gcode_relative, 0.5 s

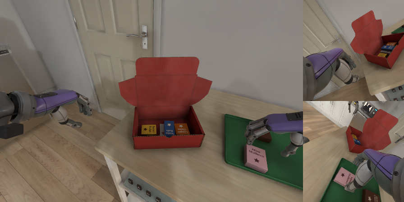R 491 -304 847, 0 1 -100, 37 93 1, 73, tips 15 3 125, 21 90 125, 4 91 126, -12 91 122. L 469 260 913, 28 -15 -95, -91 27 -31, 26, tips 15 -26 125, 21 -67 125, 4 -67 125, -12 -68 121. Base. Camera 205 11 1197, 80 11 -60, 13 -99 0

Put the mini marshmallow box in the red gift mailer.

T1 G91 G1 X1.8 Y0.1 Z-38.2 A0.1 B0.0 C-1.5 S72.9
